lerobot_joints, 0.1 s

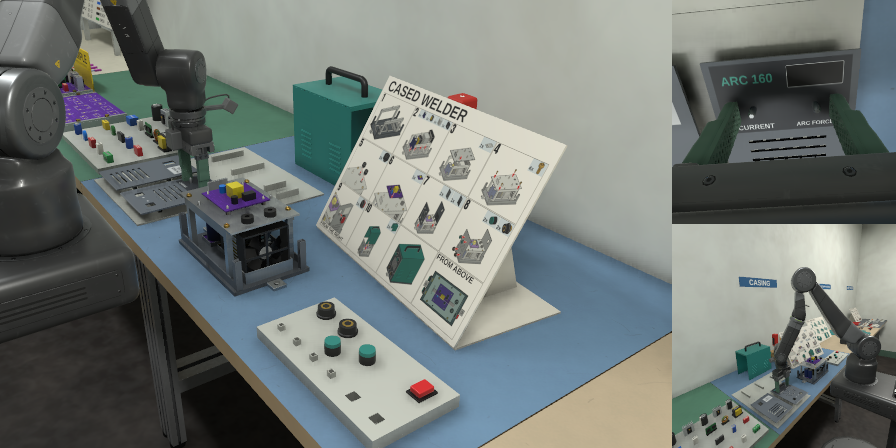R joints -43 51 104 -1 26 -137, 408 231 833, 0 0 -100, 0 -100 0, 74. Torso joints 511. Base. Camera -54 -946 1339, 51 74 -44, 82 -57 0
{"j1.pos": -42.6, "j2.pos": 50.6, "j3.pos": 103.8, "j4.pos": -0.5, "j5.pos": 25.6, "j6.pos": -137.2, "grip.pos": 67, "t1.pos": 511.3, "forward.pos": 0.0, "left.pos": 0.0, "turn_left.pos": 0.0}

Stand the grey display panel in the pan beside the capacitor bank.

{"j1.pos": -42.6, "j2.pos": 50.6, "j3.pos": 103.7, "j4.pos": -0.6, "j5.pos": 25.8, "j6.pos": -137.2, "grip.pos": 31, "t1.pos": 511.2, "forward.pos": 0.0, "left.pos": 0.0, "turn_left.pos": 0.0}
